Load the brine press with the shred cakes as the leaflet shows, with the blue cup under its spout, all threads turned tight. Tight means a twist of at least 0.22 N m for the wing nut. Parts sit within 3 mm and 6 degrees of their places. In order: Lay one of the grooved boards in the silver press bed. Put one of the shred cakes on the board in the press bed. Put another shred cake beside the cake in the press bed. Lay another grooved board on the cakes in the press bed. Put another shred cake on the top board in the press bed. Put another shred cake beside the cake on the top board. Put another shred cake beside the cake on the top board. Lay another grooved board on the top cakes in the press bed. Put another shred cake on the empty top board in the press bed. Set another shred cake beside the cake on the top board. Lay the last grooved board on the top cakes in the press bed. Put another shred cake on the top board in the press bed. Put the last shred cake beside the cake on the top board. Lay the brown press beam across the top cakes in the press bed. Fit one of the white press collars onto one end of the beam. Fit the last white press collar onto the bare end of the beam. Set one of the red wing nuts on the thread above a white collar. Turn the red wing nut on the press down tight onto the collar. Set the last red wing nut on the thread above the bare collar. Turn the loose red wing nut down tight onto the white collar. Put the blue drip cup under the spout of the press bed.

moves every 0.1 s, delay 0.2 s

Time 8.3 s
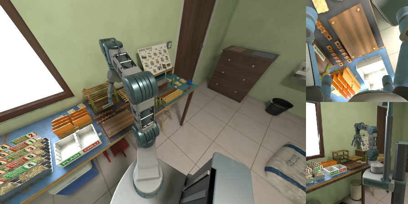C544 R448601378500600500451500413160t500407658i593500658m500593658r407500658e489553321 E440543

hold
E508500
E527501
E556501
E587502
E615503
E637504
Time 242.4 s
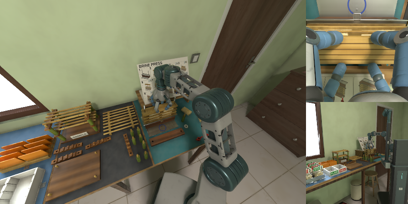C546 R511633370500600500408500540070t500455657i545500657m500544657r457500657e549565309 E525545

Rt500487501i514500500m500515500r485500500
Rt500487501i515500500m500516500r484500500
Rt500495500i508500500m500508500r492500500
Ri502500500m500502500r498500500
Rt500501500
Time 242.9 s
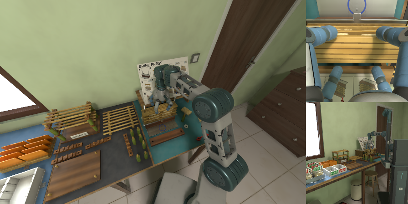C546 R511633370500600500408500540097t500442658i558500657m500558657r442500657e549565309 E525545

hold
hold
hold
hold
R501491499
R502483495
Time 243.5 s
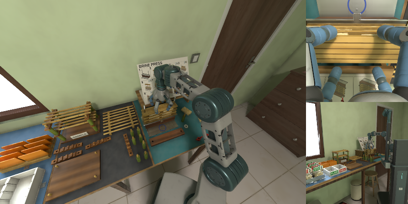C546 R511633370500600500408500540096t500443658i558500657m500558657r442500657e549565309 E525545

R507481482
R512486467
R518493454
R522500448500501500500
R528505452499505500500
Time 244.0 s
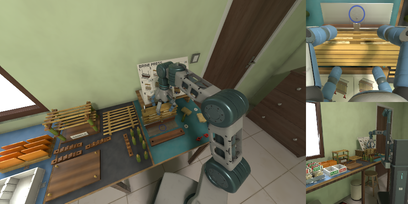C546 R516626357500600501408499540096t500443658i558500657m500558657r442500657e557559297 E525545

R535509461499512500500
R543513481499521500500
R549514500499529500500
R552515517499533500500
R552516526499535500500
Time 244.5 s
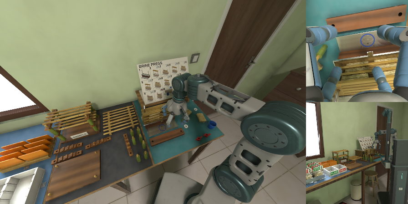C546 R536631343500600501424499565096t500443658i558500657m500558657r442500657e572554281 E525545

R551515529499536500500
R550515529500536499500
R550515528500536499500
R550515528501536499500
R551515529501536500500
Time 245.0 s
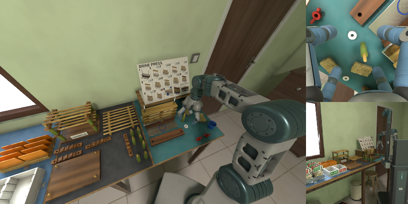C546 R564640357500600499481501598096t500443658i558500657m500558657r442500657e577557289 E525545

R550516528501535500500
R550517528500535499500
R548520528500534499500
R541528524501529499500
R533535519501523499500
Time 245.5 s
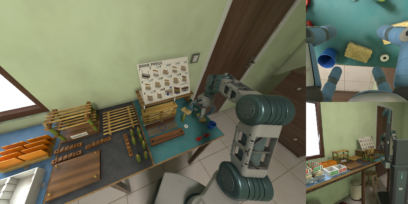C546 R591649373500600499545501589096t500443658i558500657m500558657r442500657e585564304 E525545

R519532511501514499500
R507524506501506500500e506511508
R500512501e504506502
R499504500
hold
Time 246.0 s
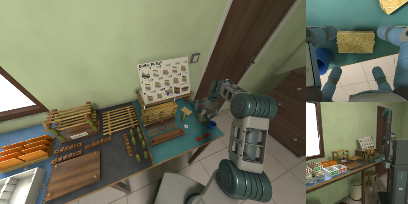C546 R600663378499600499565501576096t500443658i558500657m500558657r442500657e589572312 E525545

hold
hold
hold
hold
hold
hold
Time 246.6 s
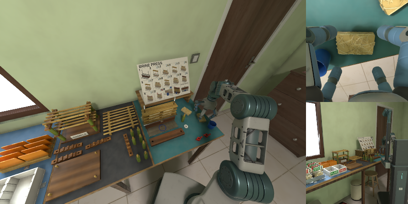C546 R600663378500600500565500576096t500443658i558500657m500558657r442500657e589572312 E525545

hold
hold
hold
hold
hold
hold
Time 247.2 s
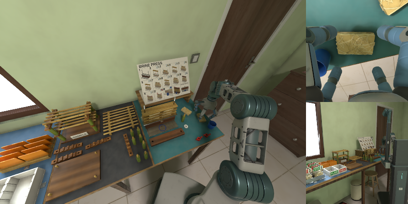C546 R600663378500600500565500576096t500443658i558500657m500558657r442500657e589572312 E525545

hold
hold
hold
hold
hold
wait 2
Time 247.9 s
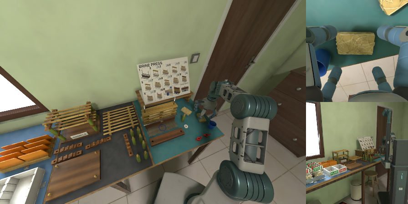C546 R600663378500600500565500576096t500443658i558500657m500558657r442500657e589572312 E525545

hold
hold
hold
hold
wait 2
R500509499t500504500i496500500m500496500r504500500
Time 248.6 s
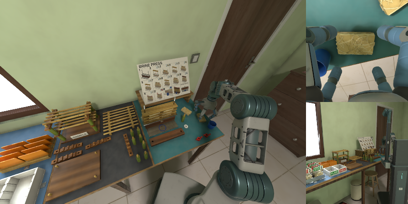C546 R600663378500600500565500576096t500443658i558500657m500558657r442500657e589572312 E525545

R500517499500501500500i493500500m500493500r507500500
R500520500t500515498i478500497m500478497r522500497
R500519500t500506499i492500499m500492499r508500499
R500516499t500498500i503500500m500503500r497500500
R501512499
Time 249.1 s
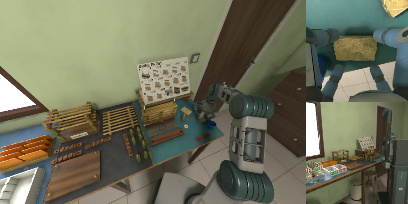C546 R600671378500600500566501575070t500454656i543500656m500543656r457500656e590574314 E525545

R500507500m500509501r492500501
Rm500504501
Rm500501500
hold
hold
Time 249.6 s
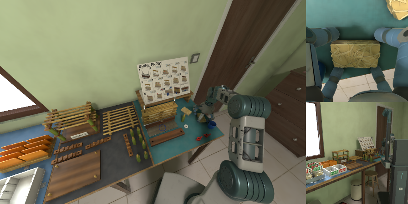C546 R600674378500600500566500575087t500447657i553500657m500554657r447500657e590576315 E525545

hold
Rt500506500i494500500m500494500r506500500
Rt500501500i498500500m500498500r502500500
Rt500505499i493500499m500493499r508500499
Rt500505500i496500500m500495500r505500500
Rt500504500i496500500
